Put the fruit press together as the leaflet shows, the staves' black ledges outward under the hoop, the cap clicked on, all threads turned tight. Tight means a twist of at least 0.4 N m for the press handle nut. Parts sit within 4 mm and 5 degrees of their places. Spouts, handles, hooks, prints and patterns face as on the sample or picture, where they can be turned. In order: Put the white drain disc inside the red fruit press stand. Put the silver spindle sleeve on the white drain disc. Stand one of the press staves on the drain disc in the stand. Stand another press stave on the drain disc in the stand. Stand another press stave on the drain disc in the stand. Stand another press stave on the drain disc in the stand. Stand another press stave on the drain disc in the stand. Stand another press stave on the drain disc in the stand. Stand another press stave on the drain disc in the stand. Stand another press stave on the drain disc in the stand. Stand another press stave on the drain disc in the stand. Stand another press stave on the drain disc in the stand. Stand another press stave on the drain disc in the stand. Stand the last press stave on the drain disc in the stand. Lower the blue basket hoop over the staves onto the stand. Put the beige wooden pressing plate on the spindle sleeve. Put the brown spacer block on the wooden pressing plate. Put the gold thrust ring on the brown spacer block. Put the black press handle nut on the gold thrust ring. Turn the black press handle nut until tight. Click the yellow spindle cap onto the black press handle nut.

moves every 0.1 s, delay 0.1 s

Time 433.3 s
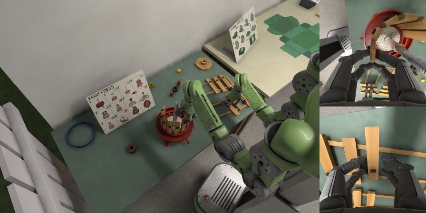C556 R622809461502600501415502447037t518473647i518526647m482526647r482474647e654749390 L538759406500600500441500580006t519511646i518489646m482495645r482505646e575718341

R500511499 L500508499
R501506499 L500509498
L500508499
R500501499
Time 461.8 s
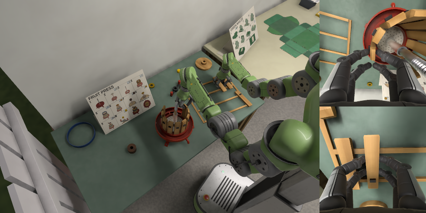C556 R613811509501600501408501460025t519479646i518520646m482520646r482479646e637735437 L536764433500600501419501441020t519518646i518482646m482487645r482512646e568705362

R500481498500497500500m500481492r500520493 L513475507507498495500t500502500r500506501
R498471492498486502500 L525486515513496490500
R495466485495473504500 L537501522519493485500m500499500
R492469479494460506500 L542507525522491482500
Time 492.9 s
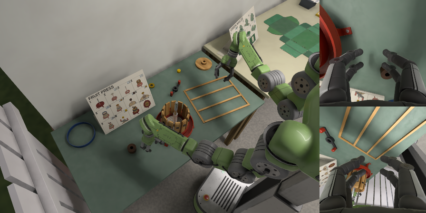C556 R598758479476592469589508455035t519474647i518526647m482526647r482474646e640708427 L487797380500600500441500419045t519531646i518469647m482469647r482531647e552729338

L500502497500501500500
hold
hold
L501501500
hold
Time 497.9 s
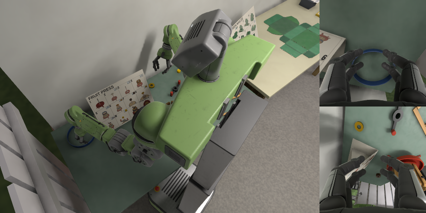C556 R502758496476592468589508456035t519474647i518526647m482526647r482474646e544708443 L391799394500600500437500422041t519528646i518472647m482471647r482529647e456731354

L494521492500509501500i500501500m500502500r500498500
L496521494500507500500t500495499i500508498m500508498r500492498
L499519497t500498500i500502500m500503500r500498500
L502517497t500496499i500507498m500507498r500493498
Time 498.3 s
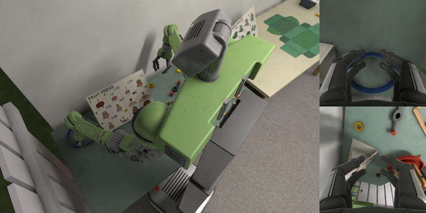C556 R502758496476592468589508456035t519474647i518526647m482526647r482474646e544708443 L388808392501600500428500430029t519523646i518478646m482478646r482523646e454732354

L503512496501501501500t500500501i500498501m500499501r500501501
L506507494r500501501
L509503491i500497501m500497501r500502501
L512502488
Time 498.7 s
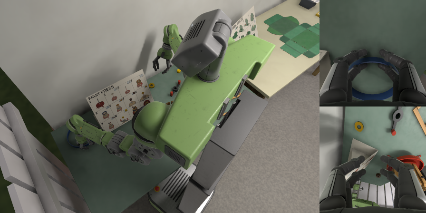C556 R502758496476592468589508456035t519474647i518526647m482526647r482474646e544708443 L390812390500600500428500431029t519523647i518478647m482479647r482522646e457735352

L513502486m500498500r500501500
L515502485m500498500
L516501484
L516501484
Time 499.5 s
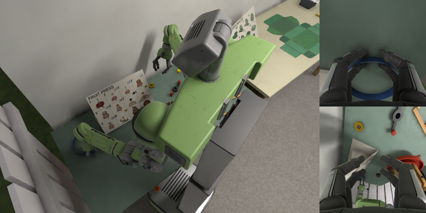C556 R502758496476592468589508456035t519474647i518526647m482526647r482474646e544708443 L403812377500600501428500431030t519523647i518477647m482477647r482523647e472741342

L517502483
L516501483
L516501483m500501500
L516501483
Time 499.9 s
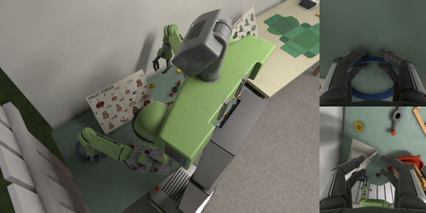C556 R502758496476592468589508456035t519474647i518526647m482526647r482474646e544708443 L409812370500600501428500431030t519523647i518477647m482477647r482524647e481743337

L516502484r500499500
L516502484
L516502483
L516502483
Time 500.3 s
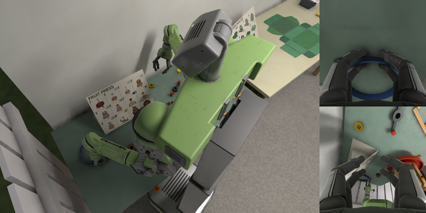C556 R502758496476592468589508456035t519474647i518526647m482526647r482474646e544708443 L417812362500600501428500431030t519523647i518477647m482477647r482523647e489744333

L516502484m500499500
L514502486
L511501488
L506501493
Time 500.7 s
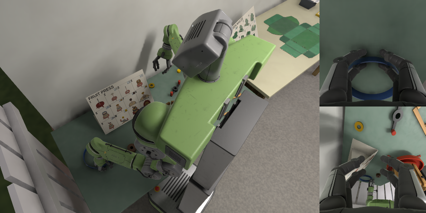C556 R502758496476592468589508456035t519474647i518526647m482526647r482474646e544708444 L422812357500600501428500431030t519523647i518477647m482477647r482522647e496744330

Lr500501500
hold
hold
hold
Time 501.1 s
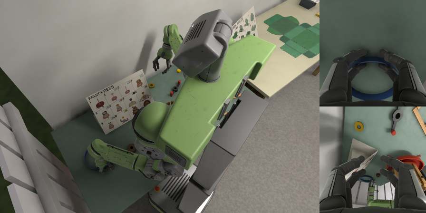C556 R502758496476592468589508456035t519474647i518526647m482526647r482474646e544708444 L423812356500600500428500431030t519523647i518477647m482477647r482523647e496744330

hold
L500501499
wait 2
R494500493502502500500t500503500i500497500m500497500r500503500 L500499499
R486500485503504500500t500503499i500495499m500496499r500504499 L500497499
R477500474505506499500t500507498i500489497m500489497r500511497 L499494500
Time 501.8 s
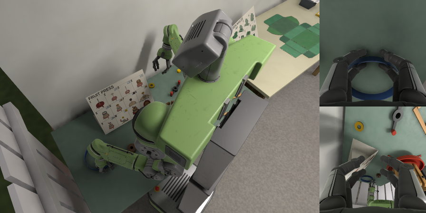C556 R500758494476592471589509454032t519476647i518524647m482525647r482475646e544710440 L423811356500600500428500431030t519523647i518477647m482477647r482523647e496744330

R468500465507507499500t500502500i500497500m500498500r500502500 L498492500
R461501459508506500500t500499501i500503501m500502501r500498501 L498490501
R458503458508504501500 L498488501
R457505458507500501500 L496487500500503501500
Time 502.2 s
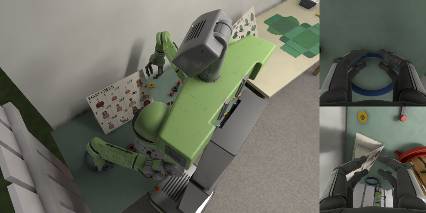C556 R485758480475595483584513448027t519478646i518521646m482521646r482479646e543719427 L422807356500600500428500431030t519523647i518477647m482477647r482523647e495743330

R456507459506496500500i500501500 L494488498500507501500
R456510461505492500500 L492491494500512502500
R456512462504489500500 L490495490500516504500
R456514462503485499500 L488496489500519505500
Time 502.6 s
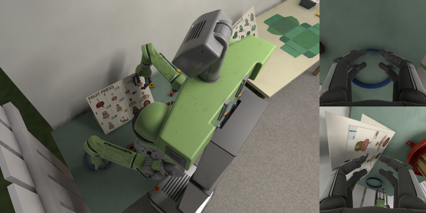C556 R465761462476597490588517456029t519477647i518523647m482523646r482477646e537723422 L419802355497600501419498441030t519523647i518477647m482477647r482523647e494743330

R456516462502483499500 L487495488499520505500
R457517462501482500500 L487495487499520505500
R459519461501483500500 L488495487499520505500
R461521461502486500500 L489495489498519505500
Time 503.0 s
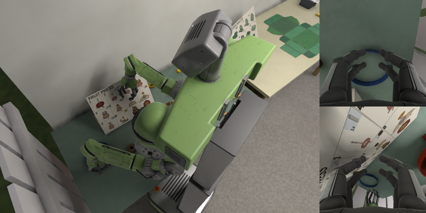C556 R446768446481597487597516480029t519477647i518523647m482523646r482477646e525723421 L413800349490599502406491468030t519523647i518477647m482477647r482523647e494744330

R463522459503490501500 L489495490498518505500
R465524458503493501500e476496487 L490496490498517504500
R468526457504497501500 L491497490498516504500
R471527456505501502500 L492498492498513504500
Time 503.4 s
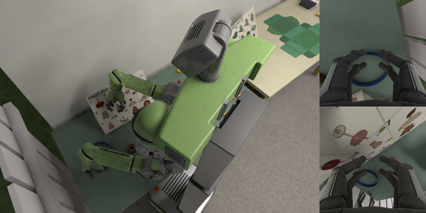C556 R428779426484598491599516494029t519477647i518523647m482523646r482477646e514722416 L407797345484599503401484497030t519523647i518477647m482477647r482523647e493744330

R474529455505504502500 L494500493498512503500
R477529456505506502500 L495503494498510503500
R479528459505506503500 L496505495498508503500
R483526468504505503500 L498507498499505502500
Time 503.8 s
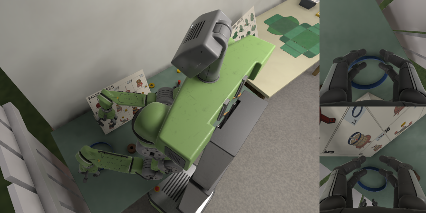C556 R418790409482598499598518489029t519477647i518523647m482523646r482477646e505723407 L404798342480598503403480511030t519523647i518477647m482477647r482523647e493745330

R488524477503504502500 L500507500
R494520488 L501506500
R498516497500501501500 L501505500
R501509501
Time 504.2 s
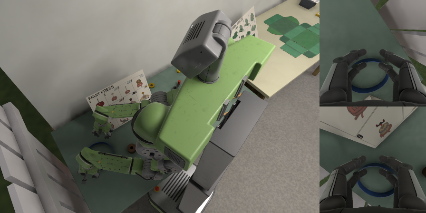C556 R413799400480598503597520486029t519477647i518523647m482523646r482477646e501723403 L404800342479598503403479515030t519523647i518477647m482477647r482523647e493745330

hold
hold
L502501500
hold
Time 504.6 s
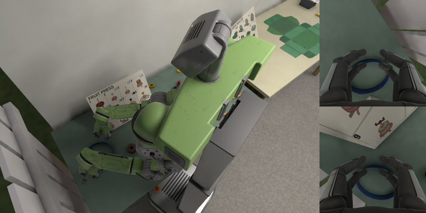C556 R413801400480598503597521485029t519477647i518523647m482523646r482477646e501723403 L404801342479598503403479514030t519523647i518477647m482477647r482523647e493745330

hold
L501500501
R501501501 L502500501
L502500501
hold
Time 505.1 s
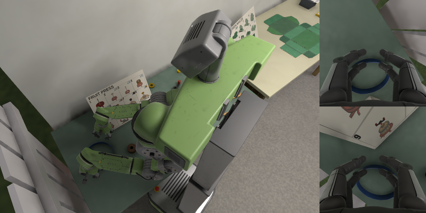C556 R413801400480598503597521485029t519477647i518523647m482523646r482477646e501723403 L404801342479598503403479514030t519523647i518477647m482477647r482523647e494745330

hold
R502507501 L502508500
R502515501 L502515500
R502519500 L502518501
R501518500 L501518501
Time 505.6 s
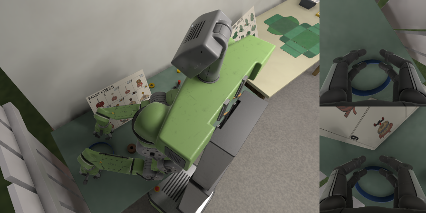C556 R413805400480598503597521485029t519477647i518523647m482523646r482477646e500723403 L404805342479598503403479514030t519523647i518477647m482477647r482523647e494746330

R500517499 L501518501
R501516498 L501515502
R500510496 L502509504
R500504494 L502503506
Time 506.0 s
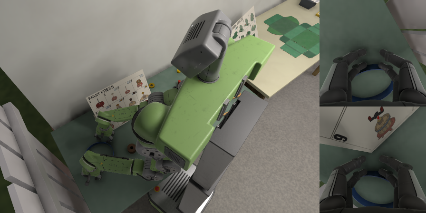C556 R413812400480598503597520485029t519477647i518523646m482523646r482477646e497723402 L404812343479598503403479514029t519523647i518478647m482477646r482523647e494747330

R500501493 L502502507
R500501494 L502502506
R500501496 L502502505
Li500498500m500500501r500499500
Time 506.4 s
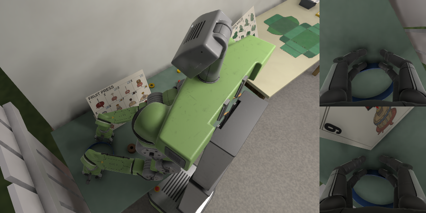C556 R413812398480598504597521485029t519477647i518523646m482523646r482477646e497722402 L405812344479598502403479514029t519523647i518478646m482478646r482524647e494747330

hold
Lm500499501
R500499496 L501500504r500498500
R500493496m500501501 L501493504
R500484497 L501485505
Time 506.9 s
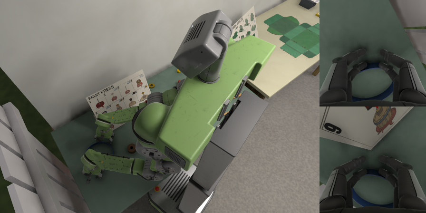C556 R413811398480598504597520485029t519477647i518523646m482523647r482477646e498723402 L405811345480598502403480514031t519523647i518476646m482477647r482523647e494747330

R501474500 L501475508501501500500i500501500
R504468504499502501500 L501469512501502500500
R506466512499504501500 L500466520501504501500r500499499
R508466519499505500500m500499499 L500466527501506500500
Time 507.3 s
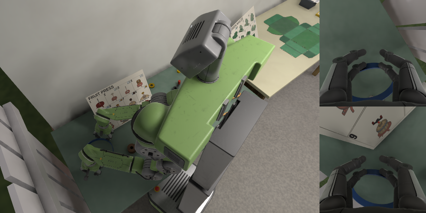C556 R415797403479598504596521482029t519477647i518523646m482524647r482477647e503724403 L405797350479598503404479519030t519523647i518477646m482476647r482523647e493745330

R509466523499506500500 L499467533501507500500m500501499e485496505
R510466525500507500500m500498499 L498467535501507500500
R510466526500507500500 L499467536501507500500
R510466525499507500500m500497499r500500501 L500466535501507500500
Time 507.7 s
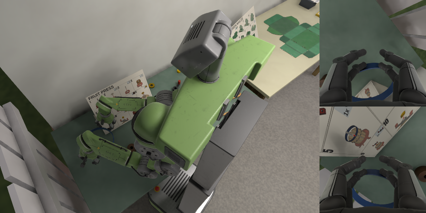C556 R419785414479598507594522474029t519477647i518523646m482524647r482477647e509724408 L404785362480598504406479527030t519523647i518477646m482476647r482523646e487743333

R511466525499507500500 L501466535502507500500m500502500
R511466525499507499500 L500466536502507500500
R511466525499507499500m500497499e501484509 L500466537501507500500e487492509
R510466525500507500500r500501499 L500466537501508499500m500502499
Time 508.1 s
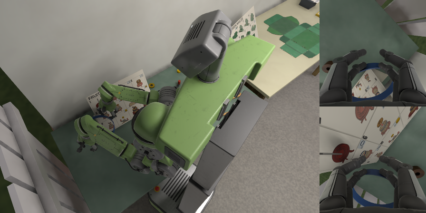C556 R423771426481598508591521464029t519477647i518523646m482524647r482477647e512721412 L404771375480598506409479536030t519523647i518477646m482477647r482523647e480739338

R510466525500507500500m500496499 L500466537501508499500
R510467525499507500500 L501467537501507500500
R510466525499507500500 L501466537502507500500
R511466524499507500500m500496499 L501466537502507500500
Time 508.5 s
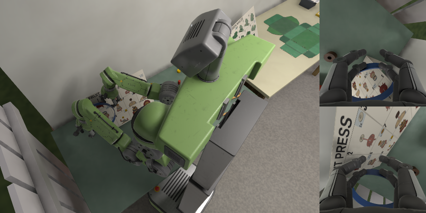C556 R428757438482598510587521455029t519477647i518523646m482524647r482476647e513716416 L403757390481598508413480545030t519523647i518477646m482477646r482523647e472731346

R510466524499507500500 L502466537501508500500
R510466524499507500500m500496499r500502499 L502466537501508500500
R510466524500507500500 L502466537502507500500r500498500
R510466523500507500500 L502466537502507500500
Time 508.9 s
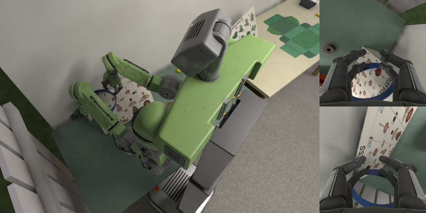C556 R432743450483598512582521446029t519477647i518523646m482524647r482476647e513709420 L403743404482598510418480554030t519523647i518477646m482477646r482523647e466721355

R509468522499506500500 L502468534501507500500
R508472519499506501500m500496499r500503499 L503472531501506500500
R506478513500505501500 L503478524502505500500m500502500
R504484507 L503485517502504500500
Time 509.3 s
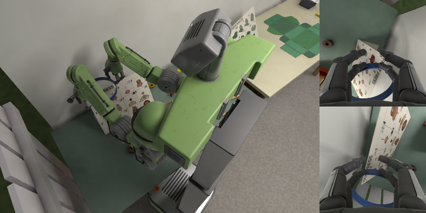C556 R436731460484598514576521439029t519477647i518523646m482523647r482476647e512703424 L402731417483598512423479561030t519523647i518477646m482477647r482523647e461711363

R502491501499501500500 L504491509
R500496498 L504496504r500498499e504475498
Rm500495498r500503499
Lr500497499e504477495
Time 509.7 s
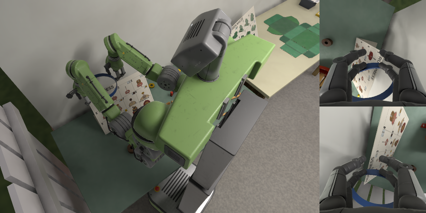C556 R436730460484598514576521439029t519477647i518523646m482523647r482476646e512701425 L403730418483598512424479561030t519523647i518477646m482477647r482523647e461710364

Rr500504499
Rm500495499
Rr500504500
B496498500
B488494500
Lm500503499 B479489500
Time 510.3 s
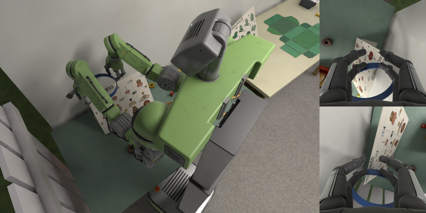C556 R438731460485598514576520439029t519477647i518523646m482524647r482477647e514701425 L405731418484598512424480561030t519523647i518477646m482477647r482523647e463710364

B471484500
Rm500494498 B464480500
B457477500
Rr500504498 B451475500
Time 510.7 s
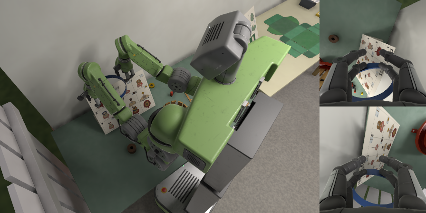C556 R456730457484598514576521439029t519477647i518523646m482524647r482477647e532701421 L422730414483598512424479561030t519523647i518477646m482477647r482523647e481710360

Lr500496499 B447472501
Rm500494498 Lm500502499 B444470501
B441469500
B440468500
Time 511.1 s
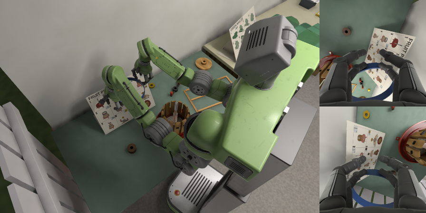C556 R486730451485598514576521439029t519477647i518523646m482523646r482477646e558701416 L452730408483598512424479561030t519523647i518477646m482477647r482523647e507710355

Rm500493499 B440468500
B441468500
Lm500503499 B442470500
Rr500504499 B446472500
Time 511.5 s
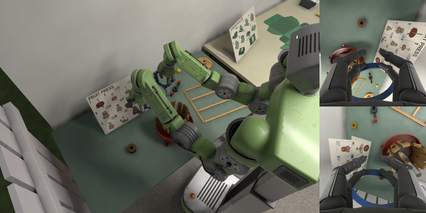C556 R512730446484598514576521439029t519477647i518523646m482523647r482477646e587701411 L478730404483598512424479561030t519523647i518477646m482477647r482523647e536710350

B452474500
Rm500493498 B458477500
B464481501
B471485500
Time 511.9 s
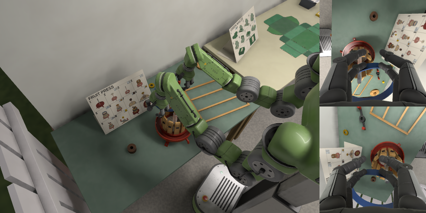C556 R535730441484598513576521439029t519477647i518523646m482523647r482477646e608701407 L501730399483598512424479561030t519523647i518477646m482477646r482523647e557710346

B479488500
Lr500496498 B487493500
hold
Rm500493497
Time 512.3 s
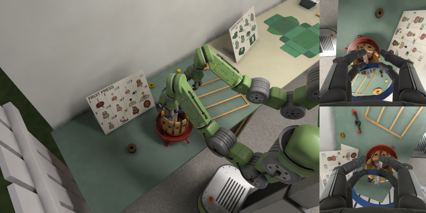C556 R540730441484598513576521439029t519477647i518523646m482523647r482477646e615701406 L507730398483598512424479561030t519523647i518477646m482477646r482523646e564710344

Rr500505499 Lm500504499r500497499
hold
Rm500494498
hold
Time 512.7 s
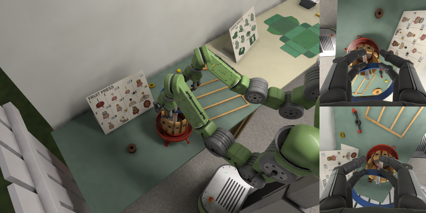C556 R539730441485598514576521439029t519477647i518523646m482523646r482477647e615701405 L505730398483598512424479561030t519523647i518477646m482477646r482523646e564710344

hold
hold
hold
Lm500504500r500496500
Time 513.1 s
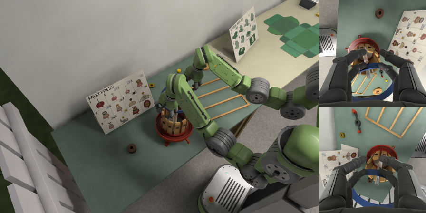C556 R539730440484598514576521439029t519477647i518523646m482523646r482477647e615701405 L506730398483598512424479561030t519523647i518477646m482477646r482523646e564710344

hold
hold
Lm500503499
hold
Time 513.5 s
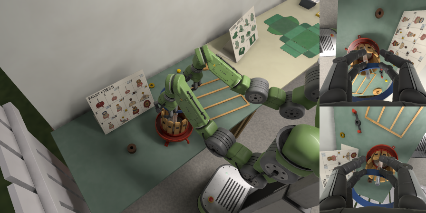C556 R539730440484598514576521439029t519477647i518523646m482523646r482477647e615701405 L505730398483598512424479561030t519523647i518477646m482477647r482523647e564710344

hold
Lr500496498
hold
R500504496r500505499 L503503502
R501511495 L504511502
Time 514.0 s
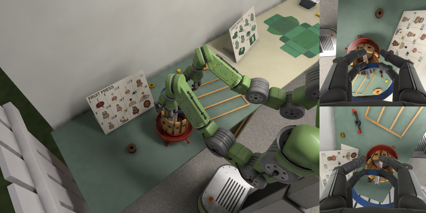C556 R539731440484598513576521439029t519477647i518523646m482523646r482477647e615702405 L505731398483598512424479561030t519523647i518477646m482477647r482523647e564710344

R501521495m500493499 L505521501500501499500e504505497
R501530495 L505530501r500496499e507506495
R501535494498500500500r500505499e501510499 L505535501e506513495
R501535494 L505536501
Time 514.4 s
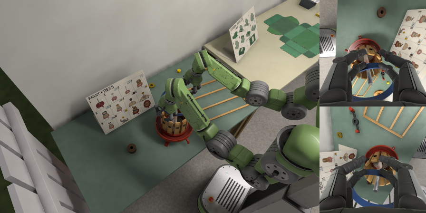C556 R540741440485598513576520439029t519477647i518523646m482523647r482477647e617708404 L506741397484598511424481562030t519523647i518477646m482477647r482523646e567716342

R501532495m500493498 L504532501501500500500
R500530496 L504529502r500495499
R499523496 L504523502
R500516496 L503517502
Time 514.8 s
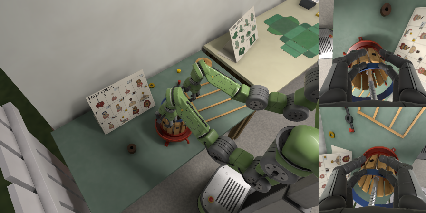C556 R540755439485598512576519438029t519477647i518523646m482523647r482477647e619714404 L506754397484598511423481561030t519523647i518477646m482477647r482523647e569723340

R500512496 L503512503
R499511497 L503511503
R499512497m500493497 L503512503m500503498
R499513497 L503514503r500496499
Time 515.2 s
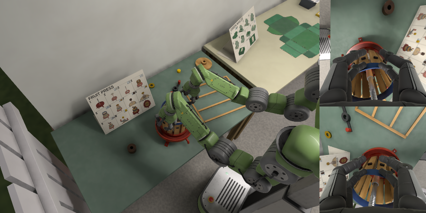C556 R540761439485598512576519439029t519477647i518523646m482523647r482477647e620717403 L506761397484598511423481561030t519523647i518477646m482477647r482523647e569725339

R500514496 L503514503
R499513496 L503513502m500504499
R499509496m500494498 L503509502
hold
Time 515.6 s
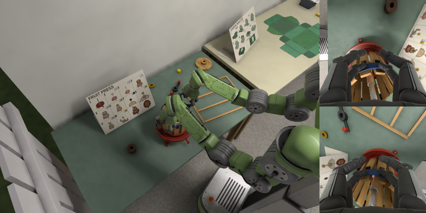C556 R540767439485598512576519438029t519477647i518523646m482523646r482477647e621720403 L506767397484598511423481561030t519523647i518477646m482477646r482523647e570728338

hold
hold
R502498501t500496500i500504500m500499499r500501499 L501499500m500504500
R505497505r500500499 L498499496
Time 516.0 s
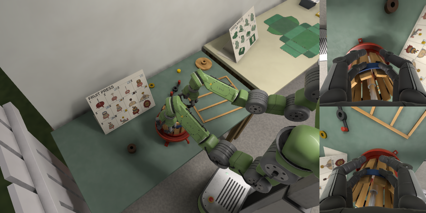C556 R540768439485598512576519438029t519477647i518523646m482523646r482477647e621720403 L506767397484598511423481561030t519523647i518477646m482477646r482523647e570728338

R507493507m500501499r500499499 L496496493
R508487508m500504501r500496500 L495492492m500499500r500501500
R510478511m500505501r500496501e500492506 L495482492m500497501r500503501
R514474516e500492508 L495475490500499499500
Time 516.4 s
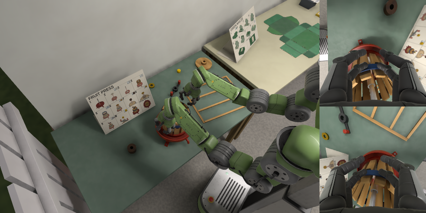C556 R543763442484598512576520438037t519473647i518526646m482524646r482476646e622719405 L504764394484598512424480561030t519523647i518477646m482480646r482520646e569726337

R523491525499500500500e509497510 L492485479501496499500e493493495
R533514535498499500500r500499500 L488502466502492498500m500499500r500501500e496504487
R537525539498499500500 L487517459503490497500r500501500
R537526540499499501500 L486523458503489497500
